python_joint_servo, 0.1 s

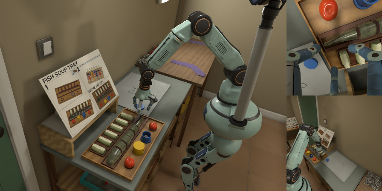R joints -30 38 102 -6 34 -5, 426 255 105, 1 1 -100, 77 63 1, 69, tips 0 -42 147, 37 22 147, -36 21 147. Torso joints 291. Base. Camera 93 1206 885, 27 -78 -56, -91 -40 11
arm.servo_j([-0.518, 0.662, 1.783, -0.104, 0.586, -0.083])
arm.gripper.move(0.069)
arm.move_thumb(0.000, -0.042, 0.147)
arm.move_index(0.037, 0.022, 0.147)
arm.move_middle(-0.036, 0.021, 0.147)
torso.move(0.291)
base.move(0.000, 0.000, 0.000)

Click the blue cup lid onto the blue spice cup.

arm.servo_j([-0.403, 0.652, 1.795, -0.094, 0.578, -0.206])
arm.move_middle(-0.036, 0.022, 0.147)
